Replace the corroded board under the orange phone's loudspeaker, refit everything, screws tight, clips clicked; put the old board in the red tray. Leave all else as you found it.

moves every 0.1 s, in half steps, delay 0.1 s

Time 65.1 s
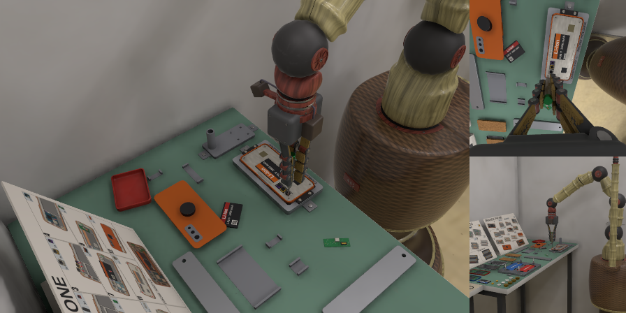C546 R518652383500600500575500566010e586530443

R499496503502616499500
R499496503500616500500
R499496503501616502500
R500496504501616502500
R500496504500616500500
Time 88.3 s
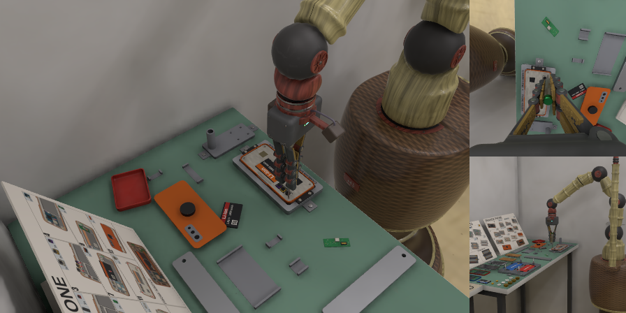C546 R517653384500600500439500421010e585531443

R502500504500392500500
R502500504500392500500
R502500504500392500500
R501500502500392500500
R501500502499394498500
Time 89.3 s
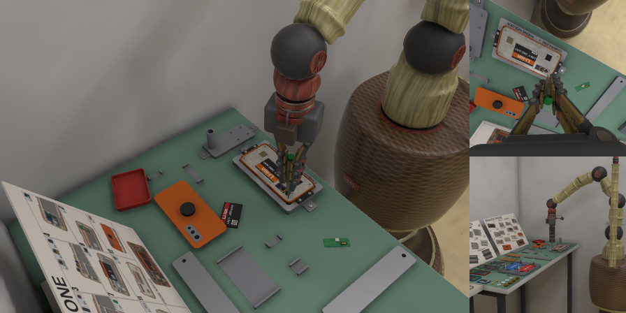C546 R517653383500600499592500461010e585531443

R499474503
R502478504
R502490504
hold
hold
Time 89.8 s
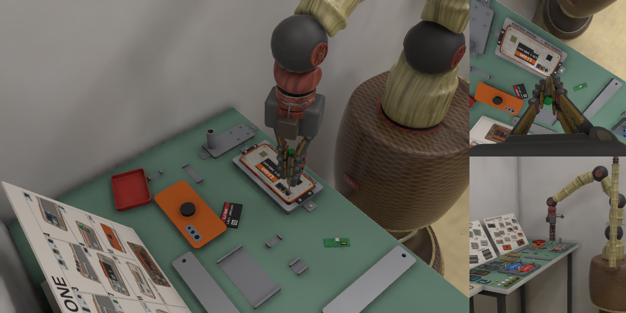C546 R517650384500600499593500464010e586530444

hold
hold
R502502504500544500500
R502508504500590500500
R501508502503606501500
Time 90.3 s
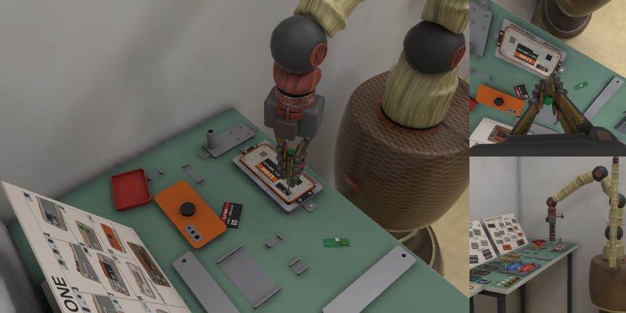C546 R517651384500600499588500452010e586530444

R499502503503606501500
R500496504500608500500
R502494504498608501500
R502496504500606500500
R502498504500606500500
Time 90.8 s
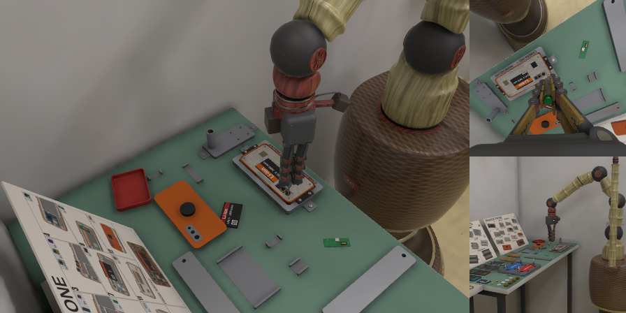C546 R517652384500600500508500400010e586530444

R502498504501608502500
R502496504501608502500
R502496504500608500500
R502496504500608500500
R502496504502606499500
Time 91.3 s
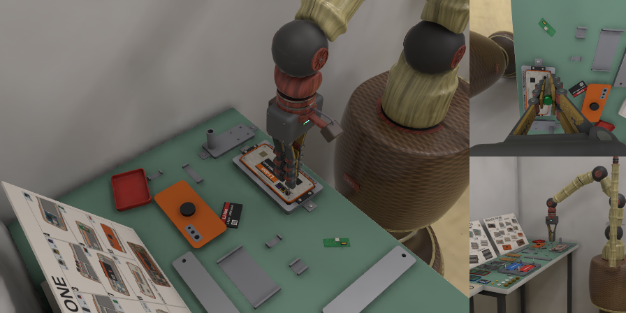C546 R517652384500600500421500439010e586530444

R503496501502606499500
R503498501501608502500
R503498501501600502500
R502504504500562500500
R502510504500516500500
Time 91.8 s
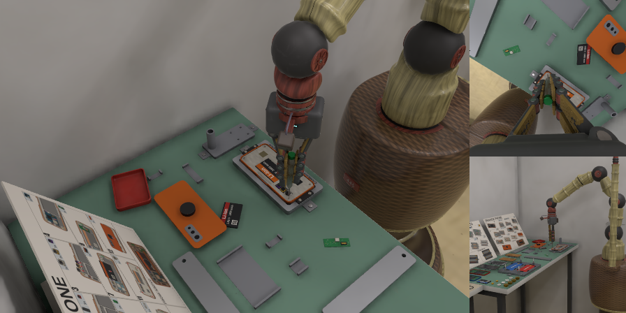C546 R518652384501600501405500532010e585530443

R500508504500460500500
R500500504498416501500
R500500504498394501500
R500500504500390500500
R499500503499390498500
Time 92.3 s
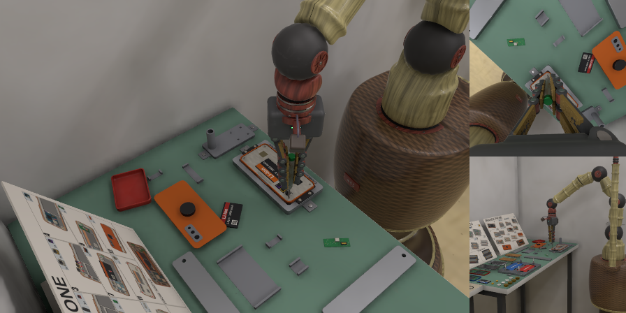C546 R518653384500600500400500491010e585531443

R499500503499390498500
R500500504500390500500
R502500504498390501500
R502500504499390498500
R501500502499398498500
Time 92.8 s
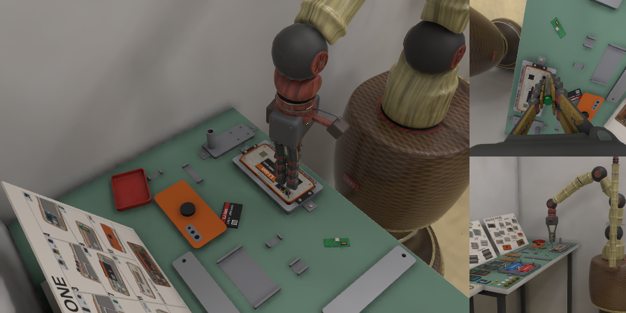C546 R517653384499600500454500411010e585531443

R499500503500436500500
R499496503500474500500
R501486502
R501474502
R502476504
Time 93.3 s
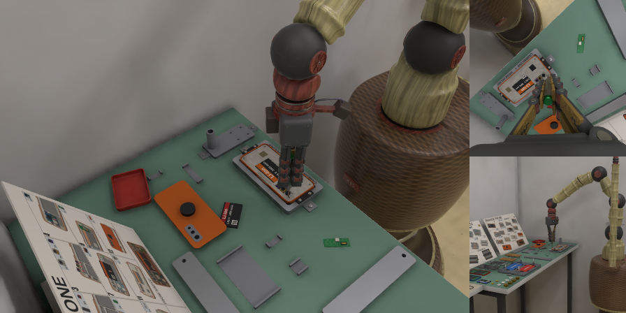C546 R517653384500600500501500400010e585530443

hold
hold
hold
hold
hold
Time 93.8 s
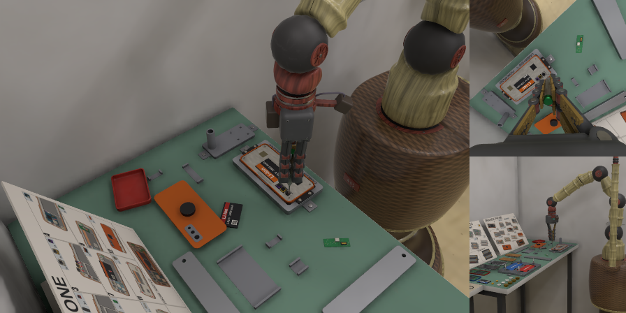C546 R517650384500600500501500400010e586530444

R510496511500548500500
R520496517501596502500
R524496519501616502500
R525496518500616500500
R524498519500616500500
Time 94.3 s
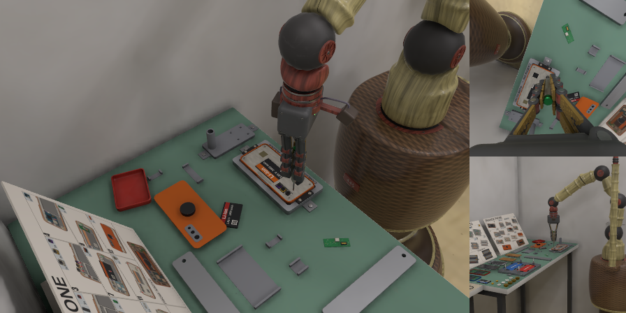C546 R520650386499600500448500415010e589529446

R524498519500616500500
R524496519502616499500
R524496519502616499500
R524496519501616502500
R524498519501608502500
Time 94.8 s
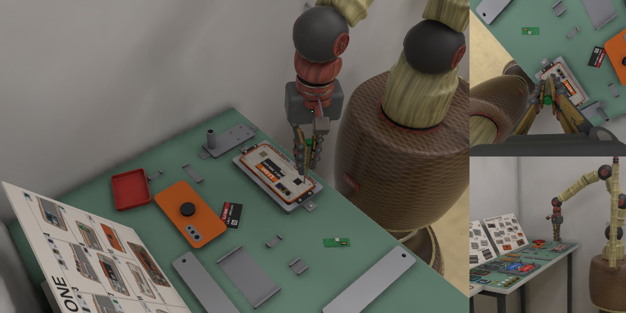C546 R527650391501600501400500506010e594528450

R515496512500568500500
R506498506502524499500
R498498501502504499500
hold
R502496504
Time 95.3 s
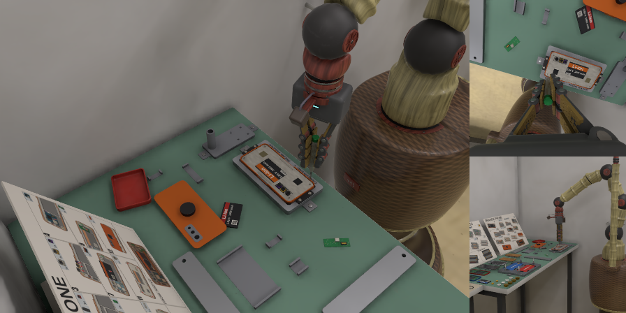C546 R530651393501600501416500554010e596528452

R503496505498500501500
R502496504
hold
hold
R501504502
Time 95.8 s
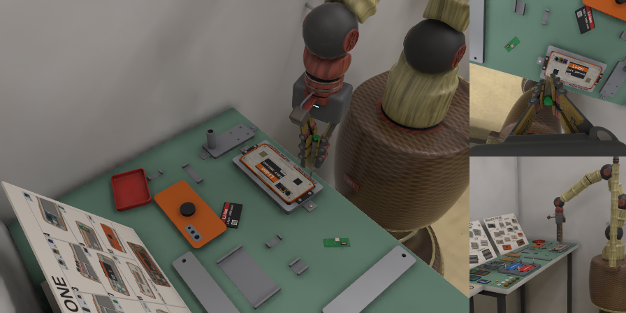C546 R530650393500600501416500555010e596528453

R502512504
R502516504
R500514504499492498500
R500508504499452498500
R500502504500408500500
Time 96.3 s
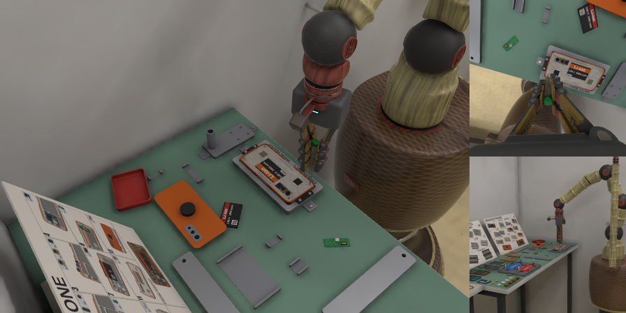C546 R530654393501600501415500553010e595528451

R502500504498384501500
R501500502497380499500
R500500504499380498500
R500500504499380498500
R500500504499380498500
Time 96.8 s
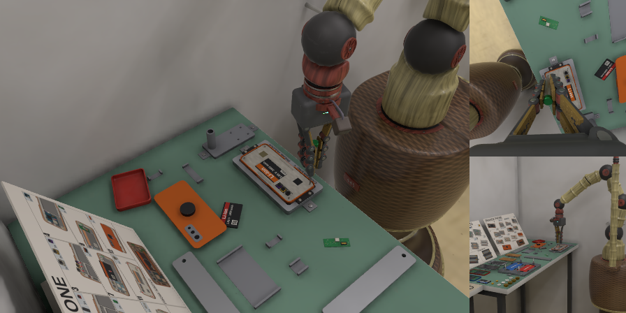C546 R530654393500600501409500458010e595528451

R499500503499380498500
R501500502500380500500
R504500503498380501500
R502500504497380499500
R499500503499382498500
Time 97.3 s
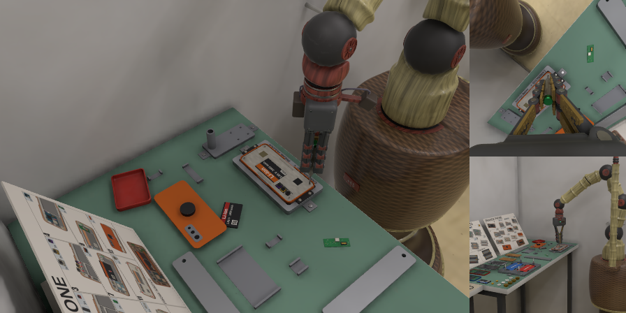C546 R529654393499600500498500400010e595528452

R498500501499382498500
R500500500500380500500
R503500501500380500500
R503500501498380501500
R504500503497380499500
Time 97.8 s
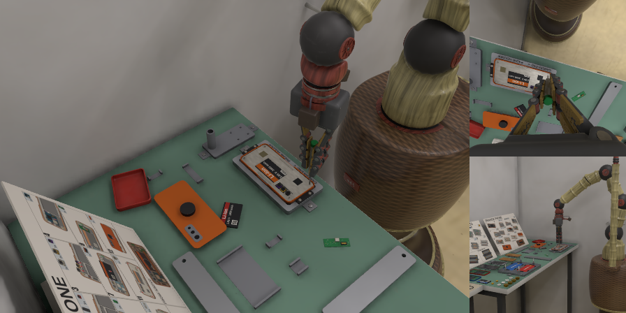C546 R529654393500600500588500453010e595528451

R504500503499380498500
R504500503500380500500
R504500503500380500500
R502500504499382498500
R502500504499382498500
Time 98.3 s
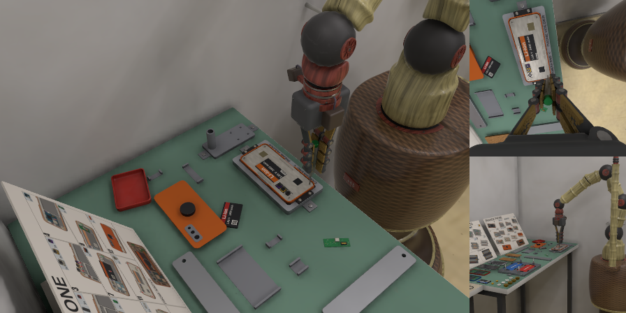C546 R530654392500600500581500558010e595528451

R503500505499380498500
R503498505498380501500
R503498505498380501500
R503498505500388500500
R502496504502430499500
